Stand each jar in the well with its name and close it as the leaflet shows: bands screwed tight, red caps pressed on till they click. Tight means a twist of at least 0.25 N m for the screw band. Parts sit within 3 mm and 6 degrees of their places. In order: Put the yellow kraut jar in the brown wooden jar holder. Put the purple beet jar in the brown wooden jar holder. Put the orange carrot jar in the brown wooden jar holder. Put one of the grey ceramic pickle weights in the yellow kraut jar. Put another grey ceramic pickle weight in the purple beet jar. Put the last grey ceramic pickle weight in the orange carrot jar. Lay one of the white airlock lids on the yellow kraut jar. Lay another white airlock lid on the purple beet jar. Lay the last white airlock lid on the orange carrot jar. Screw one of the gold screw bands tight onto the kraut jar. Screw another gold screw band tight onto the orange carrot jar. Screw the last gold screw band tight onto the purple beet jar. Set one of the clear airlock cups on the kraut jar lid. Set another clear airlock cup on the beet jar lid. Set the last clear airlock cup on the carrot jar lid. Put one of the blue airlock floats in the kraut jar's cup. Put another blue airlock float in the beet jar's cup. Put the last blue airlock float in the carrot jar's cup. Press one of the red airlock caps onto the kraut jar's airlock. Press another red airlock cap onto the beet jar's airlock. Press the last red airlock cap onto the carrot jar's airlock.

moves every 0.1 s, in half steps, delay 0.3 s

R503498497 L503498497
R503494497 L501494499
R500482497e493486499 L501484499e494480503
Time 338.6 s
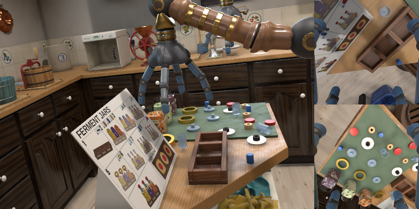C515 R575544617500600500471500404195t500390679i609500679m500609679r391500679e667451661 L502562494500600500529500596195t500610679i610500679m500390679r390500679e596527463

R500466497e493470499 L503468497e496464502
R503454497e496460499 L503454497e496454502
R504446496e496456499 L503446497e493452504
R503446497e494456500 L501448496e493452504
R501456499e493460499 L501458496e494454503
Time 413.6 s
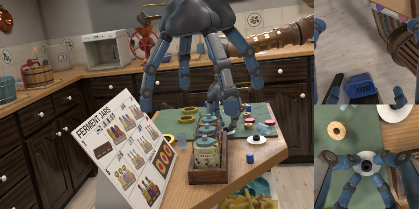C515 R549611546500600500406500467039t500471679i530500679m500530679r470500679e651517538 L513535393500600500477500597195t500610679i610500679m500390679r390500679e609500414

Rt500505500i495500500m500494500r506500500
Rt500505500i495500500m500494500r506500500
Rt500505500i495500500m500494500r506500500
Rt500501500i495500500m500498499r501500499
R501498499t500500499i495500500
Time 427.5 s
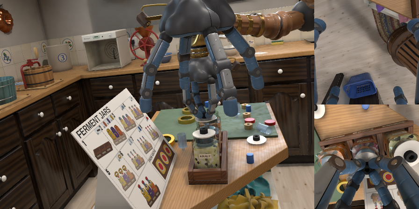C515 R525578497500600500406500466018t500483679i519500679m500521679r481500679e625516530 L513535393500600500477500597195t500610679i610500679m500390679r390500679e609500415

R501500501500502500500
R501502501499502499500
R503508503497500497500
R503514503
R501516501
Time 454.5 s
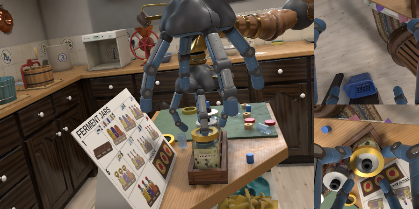C515 R520580473500600500400500497088t500446679i553500678m500554679r446500679e613513521 L513535393500600500477500597195t500610679i610500679m500390679r390500679e609500415

R501498501499406501500
R503498500499404501500
R503498500500404500500
R501498501500406500500
R500500500500406500500
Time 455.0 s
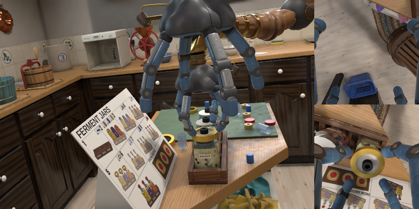C515 R520580473500600499442500419088t500446679i553500678m500554679r446500679e612513522 L513535393500600500477500597195t500610679i610500679m500390679r390500679e609500415

R501500501500406500500
R503498500499406501500
R503498500499406501500
R503498500500408503500
R501508501501438501500
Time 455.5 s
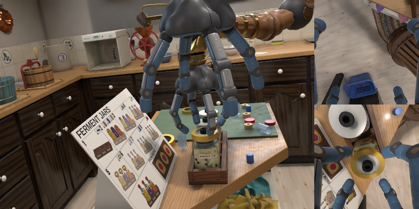C515 R519580473501600500530499405088t500446679i553500678m500554679r446500679e611512523 L513535393500600500477500597195t500610679i610500679m500390679r390500679e609500415

R503522500500478500500
R501524501
R501516501
R501508501
hold
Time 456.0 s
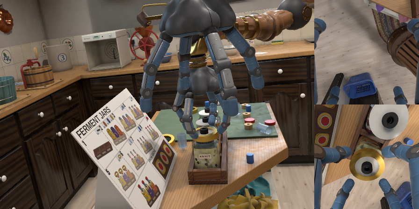C515 R520582473500600500582500442088t500446679i553500678m500554679r446500679e611513524 L513535393500600500477500597195t500610679i610500679m500390679r390500679e609500414

hold
hold
hold
hold
R503496500
hold
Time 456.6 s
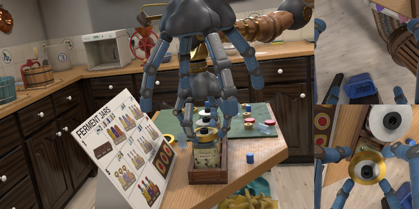C515 R519585473500600500581500442088t500446679i553500678m500554679r446500679e611513525 L513535393500600500477500597195t500610679i610500679m500390679r390500679e609500415

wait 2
Rt500505500i496500500m500496500r504500500
Rm500495500
Rt500505500i496500500r504500500
Rt500505500i496500500m500495500r504500500
Rt500505500i496500500m500495500r504500500
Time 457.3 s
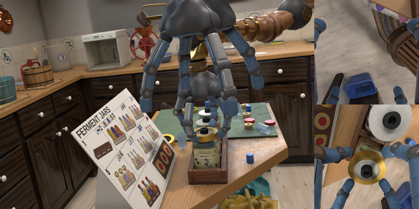C515 R520585473500600500581500442084t500448679i552500678m500552679r448500679e611513525 L513535393500600500477500597195t500610679i610500679m500390679r390500679e609500415

Rt500505500i496500500m501500500r504500500
Rt500502500i496500500m500501500r504500500
Ri501500500m500498499r500499500
Rt500505498i494500498m500491497r506500498
Rt500510496i488500496m500484495r513500496
Rt500513495i482500494m500479494r519500494
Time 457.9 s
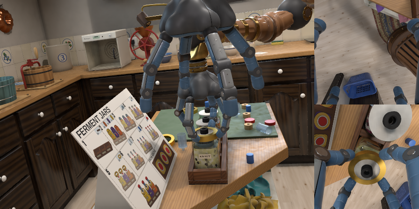C515 R520585473500600500581500442073t500455679i546500678m500548679r453500679e611513525 L513535393500600500477500597195t500610679i610500679m500390679r390500679e609500415

Rr518500494
R501498501500514500500m500481494
R501498501500552500500
R501498501500584500500
R501498501500594500500
R501498501500594500500
R501498501501596501500
R501498501501596501500
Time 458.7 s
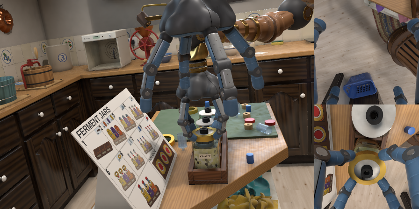C515 R520585473500600499555499417071t500456678i545500678m501547679r454501678e611513524 L513535393500600500477500597195t500610679i610500679m500390679r390500679e609500414

R500498500500594500500
R499500501500594500500
R499500501500596500500m498481494
R499500501500596500500
R499500501500594500500
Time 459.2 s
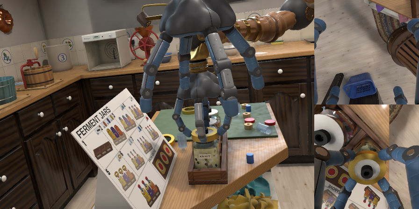C515 R520585473500600500467500406071t500456678i545500678m501547679r454501678e612513523 L513535393500600500477500597195t500610679i610500679m500390679r390500679e609500415

R500500503500594500500
R500500503500594500500
R500500503501596501500i483502494m497482494r516499494
R500500503501596501500
R500500503500594500500
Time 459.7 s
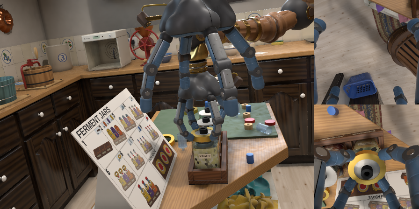C515 R520585472500600499405500469071t500456679i545499678m501547678r454500678e613513521 L513535393500600500477500597195t500610679i610500679m500390679r390500679e609500414

R502500504500594500500
R502500504500596500500
R502500504500596500500
R502500504501594501500
R502500504501594501500
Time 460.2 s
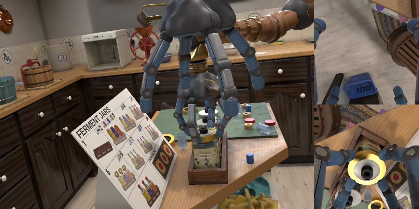C515 R520585472500600499418501557071t500456679i545500678m500547678r454500678e613513520 L513535393500600500477500597195t500610679i610500679m500390679r390500679e609500414

R502500504500596500500
R502500504500596500500m500483495r517501495
R502500504501594499500
R502500504500596500500i484505495m496483495r517498495
R502500504500594500500i485510495m489483494r517491494
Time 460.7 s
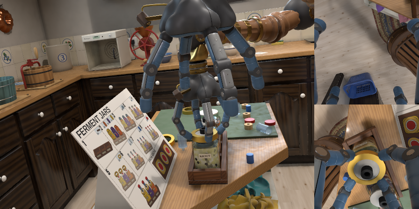C515 R520586472500600499496501600071t500455679i545500678m499546678r454499678e614513519 L513535393500600500477500597195t500610679i610500679m500390679r390500679e609500414

R503498503500562500500i486511495m486485495r517484494
R503498503500526500500i486512495m486485495r517483494
Ri486513495m485485495r518481494
hold
Rt500512496i489504496m492489496r515489495
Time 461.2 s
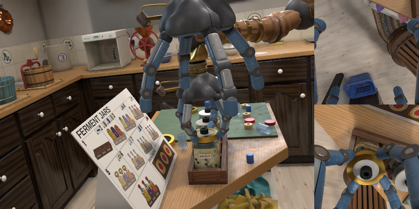C515 R520586472500600499567500574071t500455679i544494677m507545678r454509678e615513518 L513535393500600500477500597195t500610679i610500679m500390679r390500679e609500415

Rt500505499i496501499m499496499r505496499
Rt500500499i500499500m504500500r500502500
Rt500499500i501500500m504501500r499501500
Rt500498500i501500500m504501500r498500500
Rt500498500i502501500m503502500r498499500
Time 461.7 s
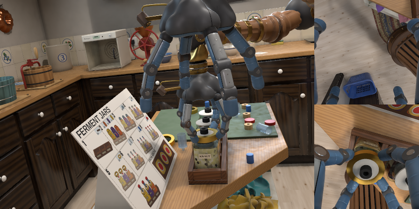C515 R520586473500600499568500573072t500453679i545500678m500545678r454507678e615513518 L513535393500600500477500597195t500610679i610500679m500390679r390500679e609500415

Rt500495500i505500500m502505500r495498500
Rt500490500i511500501m498512500r488495500
Rt500490500i512500501m497512500r488493500
Rm496509500r492494500
Ri505501500
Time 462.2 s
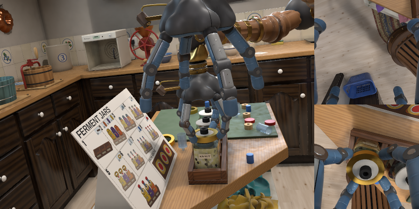C515 R520586473500600499570500572079t500450679i547499678m505548679r450508679e615513518 L513535393500600500477500597195t500610679i610500679m500390679r390500679e609500415

Ri503501500r500498500
Rm499501500
R501486501
R503470503
R505456515500496500500
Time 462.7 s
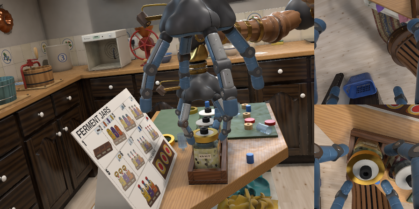C515 R520586473500600499570500571100t500440679i560500679m501560679r439501679e615513518 L513535393500600500477500597195t500610679i610500679m500390679r390500679e609500415

R505450532500492500500
R508454565500484500500
R511462597501476499500
R510476616501470499500
R509490620501466499500
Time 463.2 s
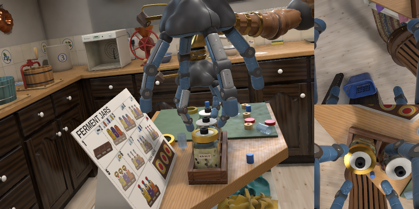C515 R520576478500600499567501575101t500440679i560500679m500560679r439500679e616513519 L513535393500600500477500597195t500610679i610500679m500390679r390500679e609500415

R506502620501466499500
R504506619500466500500
R504510619501466501500
R504514619503466500500
R504518616501464499500
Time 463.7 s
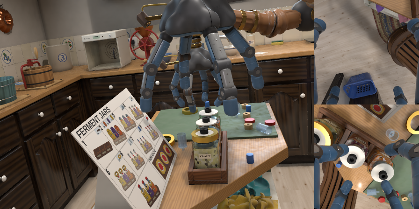C515 R522572509500600499541501591101t500440679i560500679m500560679r439500679e623516529 L513535393500600500477500597195t500610679i610500679m500390679r390500679e609500414

R501520616501464501500
R501524616501466501500
R503524615501466501500
R503526615501464501500
R503528615501464501500
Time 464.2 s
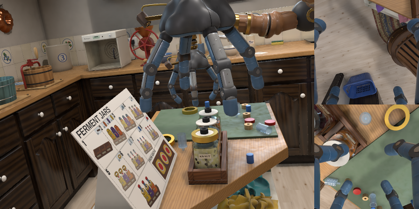C515 R522577542500600499507501600101t500440679i560500679m500560679r439500679e626516534 L513535393500600500477500597195t500610679i610500679m500390679r390500679e609500414

R501528613501466501500
R501528613503466500500
R503530612504464501500
R503532612503464503500
R503532612501464501500e441484519
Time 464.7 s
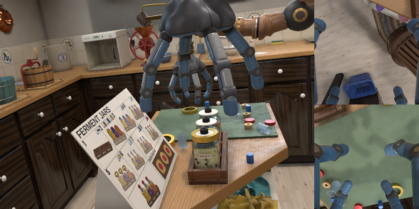C515 R522585575500600498474502596101t500440679i560500679m500560679r439500679e621515537 L513535393500600500477500597195t500610679i610500679m500390679r390500679e609500414

R501532610501466501500
R500534609503466503500
R501536610504466501500
R501536602504468501500
R502534589504472501500
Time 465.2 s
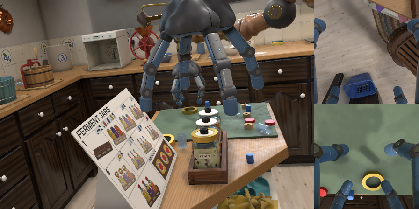C515 R522595606500600498442502582101t500440679i560500679m500560679r439500679e606511543 L513535394500600500477500597195t500610679i610500679m500390679r390500679e609500414

R501530561504480501500
R501522531504488501500
R502510510
hold
hold
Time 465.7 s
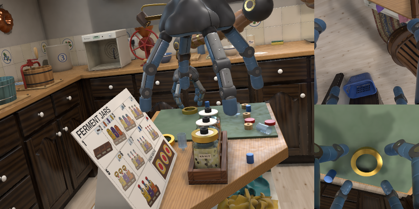C515 R522606630500600499423501564101t500440679i560500679m500560679r439500679e592503558 L513535394500600500477500597195t500610679i610500679m500390679r390500679e609500414

R501498499
hold
R501500499t500503500i498500500m500498500r502500500
R503512497t500506500i495500500m500495500r505500500
R503526497
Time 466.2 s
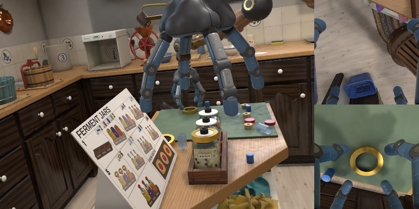C515 R522607630500600500423500563101t500440679i560500679m500560679r439500679e592503559 L513535393500600500477500597195t500610679i610500679m500390679r390500679e609500414

R503528497500500500500t500506500i495500500m500495500r505500500
R501520496t500506500i495500500m500495500r505500500
R500508497t500506500i495500500m500495500r505500500
Rt500506500i495500500m500495500r505500500
Rt500506500i495500500m500495500r505500500
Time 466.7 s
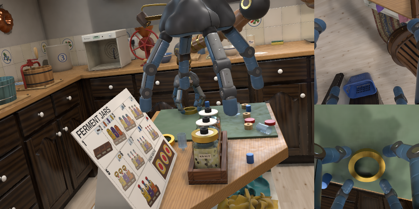C515 R522613630500600500423500563089t500447679i555500679m500555679r444500679e590502561 L513535394500600500477500597195t500610679i610500679m500390679r390500679e609500414

Rt500506500i495500500m500495500r505500500
Rt500506500i495500500m500496500r505500500
Rt500501500i495500500m500501500r505500500
Rt500500499i495500500r500499500
Rt500506498i494500498m500493498r506499498
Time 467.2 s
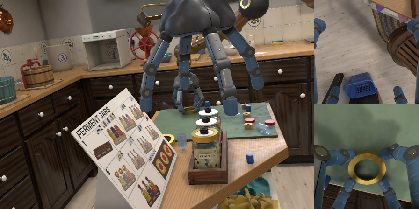C515 R522614630500600500423500563075t500455679i548500679m500549679r452500679e590501562 L513535393500600500477500597195t500610679i610500679m500390679r390500679e609500414

R503486500t500512496i488500496m500485496r513500496
R504472496500498500500t500516495i482500493m500480494r520500493
R505458474500480500500t500514495
R505450450500458500500i483499494
R509450432500444500500r518499494
R510454422500436500500
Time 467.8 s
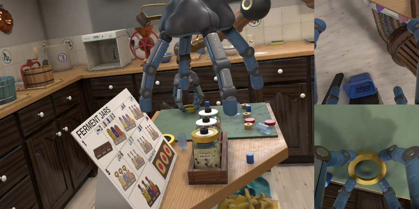C515 R522610629500600500421500561071t500457679i545501679m500548679r454501679e591502560 L513535394500600500477500597195t500610679i610500679m500390679r390500679e609500414

R508458418497432500500
R508460418497432500500
R508462418499432499500
R508464418499432499500
R508464418497432500500
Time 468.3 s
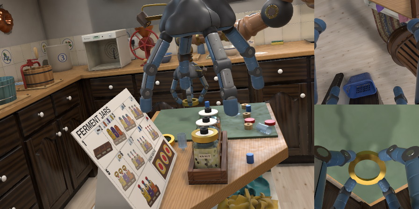C515 R524597609500600500400500509071t500457679i545501679m500548679r454501678e606511548 L513535393500600500477500597195t500610679i610500679m500390679r390500679e609500414

R510464416497430500500
R510466416499430499500
R508466418499432499500
R508466418499432499500
R508468418499432499500
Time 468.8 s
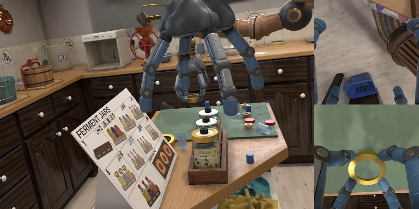C515 R526587587499600500416500446071t500457679i545501679m500548679r454501678e619515542 L513535394500600500477500597195t500610679i610500679m500390679r390500679e609500414

R508470418500432500500
R508472418500432500500
R508474418499432499500
R508476418497434500500
R508478418497434500500
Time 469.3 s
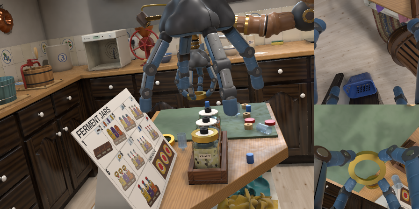C515 R527579565499600501467501406071t500457679i545501679m500548679r454501678e628517538 L513535394500600500477500597195t500610679i610500679m500390679r390500679e609500414

R510482419499434499500
R508488418500434500500
R507494416500434500500
R508502418499434499500
R509510423499438499500i483498494m499481494r518498494
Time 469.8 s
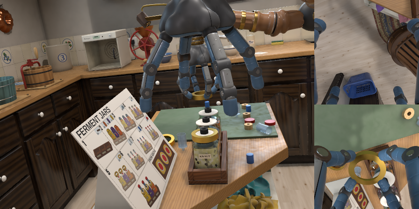C515 R529573542500600500531500405071t500457679i545501679m500548679r454501678e633517536 L513535393500600500477500597195t500610679i610500679m500390679r390500679e609500414

R506514443499454501500
R504514466499474501500
R504510484497488500500
hold
hold
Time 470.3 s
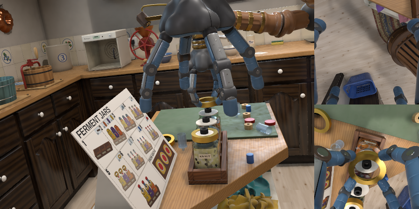C515 R530575523500600500575500434071t500457679i545500678m500548679r454500679e634517534 L513535393500600500477500597195t500610679i610500679m500390679r390500679e609500414

hold
R503508503501502501500
R502518504
R500524503
R501524501500500500500
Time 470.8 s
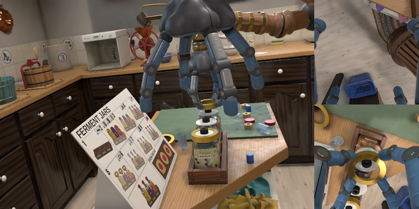C515 R530577521500600499577500437071t500457679i545500678m500548679r454500679e634517534 L513535393500600500477500597195t500610679i610500679m500390679r390500679e609500414

R503520500
R503514500
R503506500
hold
hold
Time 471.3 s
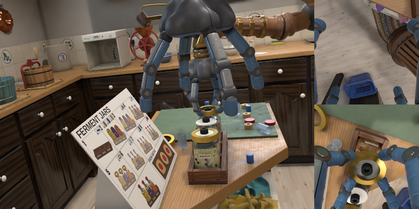C515 R530583522500600500577500436071t500457679i545500678m500548679r454500679e635517534 L513535393500600500477500597195t500610679i610500679m500390679r390500679e609500414

R501500501500540500500
R501500501500582500500
R501500501500594500500
R501500501500594500500
R500500500500594500500
